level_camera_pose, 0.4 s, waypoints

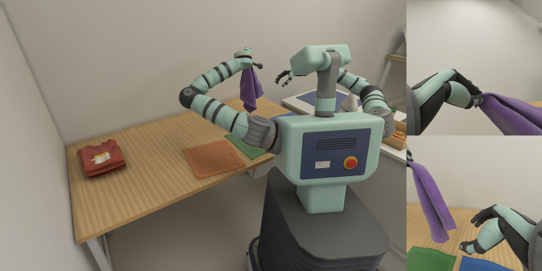R 405 489 1246, -67 70 -24, -34 0 94, 46, tips 12 10 104, 18 69 105, 4 68 105. L 210 353 1223, 13 71 69, -14 70 -70, 0, tips 14 -31 105, 18 -43 106, 6 -43 104. Base. Camera 1523, -2 55 84, 100 4 0
R601622561433570476466500594046t500500500i500500500m500500500 L552588556513571569486570430000t500500500i500500500m500500500 B500500500

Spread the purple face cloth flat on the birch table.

R600622560434571476466500594046 L551588554514571569487571430000t503465481i496526486m499508495 B440555579
